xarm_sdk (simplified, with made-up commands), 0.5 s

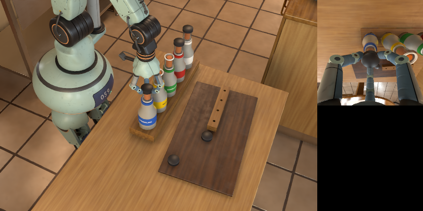R 322 -50 244, 1 0 -100, 49 87 1, 37, tips 0 -26 145, 24 14 145, -22 13 145. Base. Camera 725 -801 1145, -28 59 -76, 90 44 1
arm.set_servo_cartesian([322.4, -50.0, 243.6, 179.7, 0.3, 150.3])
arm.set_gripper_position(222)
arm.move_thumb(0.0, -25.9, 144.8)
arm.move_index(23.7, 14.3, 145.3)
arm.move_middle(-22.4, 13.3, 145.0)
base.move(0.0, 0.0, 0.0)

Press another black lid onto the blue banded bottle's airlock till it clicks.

arm.set_servo_cartesian([322.4, -49.9, 253.0, 179.7, 0.1, 150.3])
arm.set_gripper_position(133)
arm.move_thumb(0.0, 2.2, 130.1)
arm.move_index(-12.1, -7.0, 120.6)
arm.move_middle(12.5, -7.6, 120.3)
